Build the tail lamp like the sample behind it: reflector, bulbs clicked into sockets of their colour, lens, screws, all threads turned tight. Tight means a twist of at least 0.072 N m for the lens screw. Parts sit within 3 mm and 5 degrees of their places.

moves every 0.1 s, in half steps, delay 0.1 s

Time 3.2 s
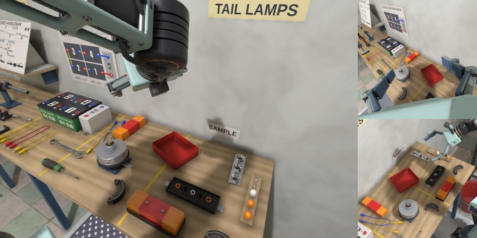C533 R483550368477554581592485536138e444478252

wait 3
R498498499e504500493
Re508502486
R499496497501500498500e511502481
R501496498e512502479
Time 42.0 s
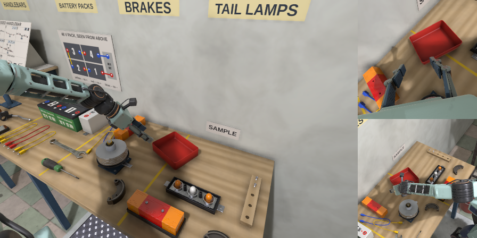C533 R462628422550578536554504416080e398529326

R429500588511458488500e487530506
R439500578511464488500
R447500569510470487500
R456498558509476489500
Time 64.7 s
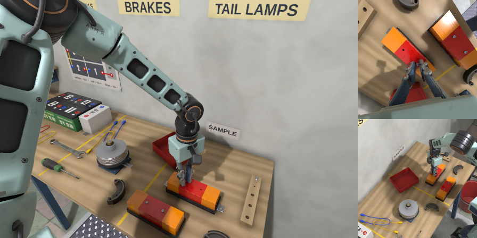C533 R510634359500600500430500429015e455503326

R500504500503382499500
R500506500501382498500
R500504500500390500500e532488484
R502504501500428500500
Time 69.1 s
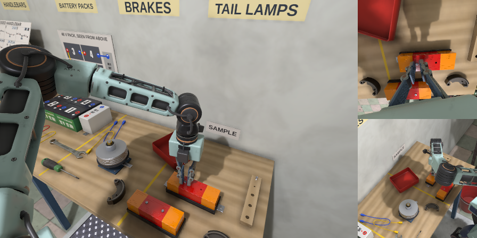C533 R510634358500600500600500492015e429533344

R499498502503378499500
R500498500502380501500e515468490
R501500498500380500500
R500502500501382498500e516470488
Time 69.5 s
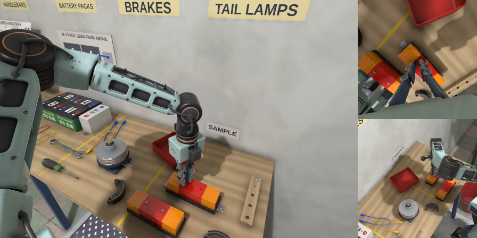C533 R510633358500600500568500573015e432526341

R499500502501382498500
R500500500500382500500e522468485
R502500501500382500500
R500500500502380501500e526466483
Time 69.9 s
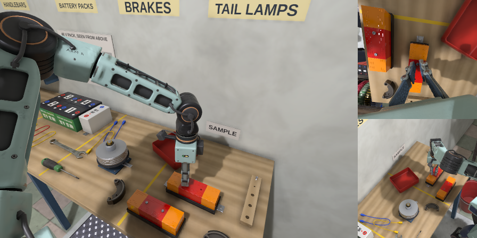C533 R510634358500600500486500599015e437519338

R500498500502382501500
R500500500501380498500
R502500501501380498500e528468479
R500500500500380500500
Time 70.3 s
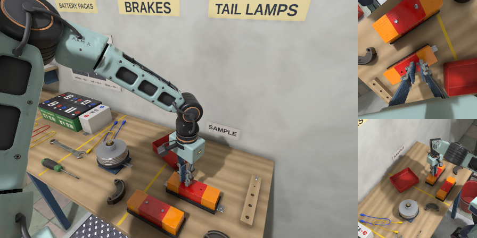C533 R510634358500600500414500552015e443511334

R500500500500380500500e532472479
R500500500502380501500
R500500500502384501500e533474478
R500498500501384498500
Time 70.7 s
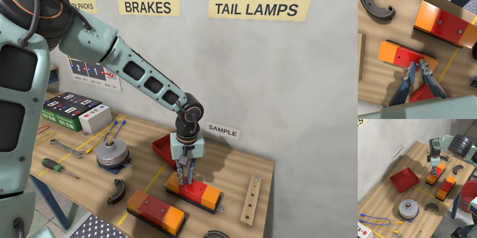C533 R510634358499600500406500466015e451505329

R500500500501382498500
R500502500500380500500e535480479
R502504501500380500500
R499504502502382501500e535486479
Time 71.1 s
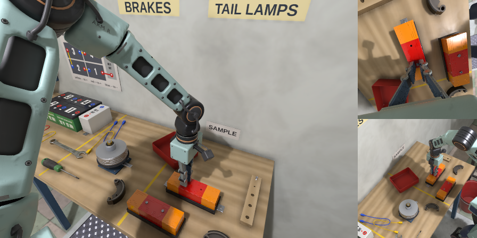C533 R510634359500600500468500405015e459501324

R500502500502390501500
R498502499500432500500
hold
hold
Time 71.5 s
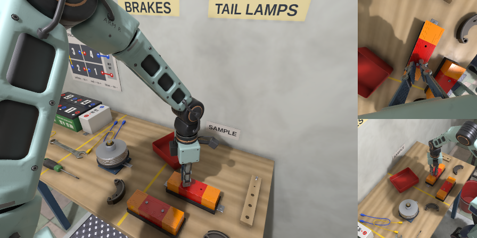C533 R510634359500600500520500402015e463499321

R500502500500500500500
hold
R500502500500504500493
R500502500500528500493
R500502500500556500493e483508513
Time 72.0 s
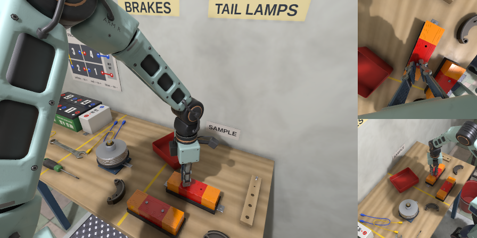C533 R510634358500600500512500401009e463500322

R500502500500586500491
R500502500500608500500e466516524
R500502500500618500500
R499502502499620502500e462524527
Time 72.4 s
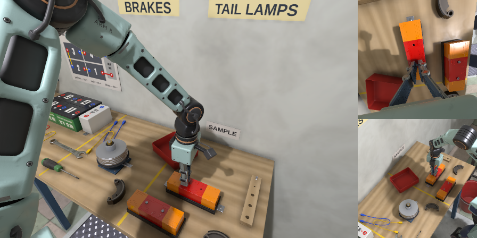C533 R510634358500600500442500418008e456502326

R501502503499620502500
R501502503497620501500e462528527
R501502503498620499500
R501502503498618499500e462530527
